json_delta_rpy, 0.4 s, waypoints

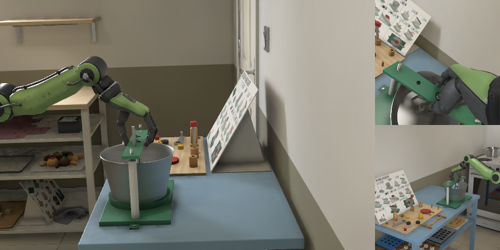R 717 20 178, 1 -1 -100, 91 41 0, 38, tips 15 20 124, 21 73 125, 4 73 125, -13 73 122. Base. Camera 1431 -1233 571, -40 89 -24, 91 40 -3

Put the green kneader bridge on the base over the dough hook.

{"arm": {"position": {"x": -0.1, "y": -2.8, "z": -0.1}, "rotation": {"roll": 0.2, "pitch": 0.4, "yaw": -0.7}, "grip": 0.24, "thumb": {"thumb_x": 1.4, "thumb_y": 29.2, "thumb_z": -8.1}, "index": {"index_x": -0.4, "index_y": -15.5, "index_z": -3.9}, "middle": {"middle_x": 0.3, "middle_y": -8.2, "middle_z": -2.3}, "ring": {"ring_x": 0.1, "ring_y": -4.4, "ring_z": -1.0}}, "base": {"forward": 0.2, "left": 0.0, "turn_left": 0.0}}
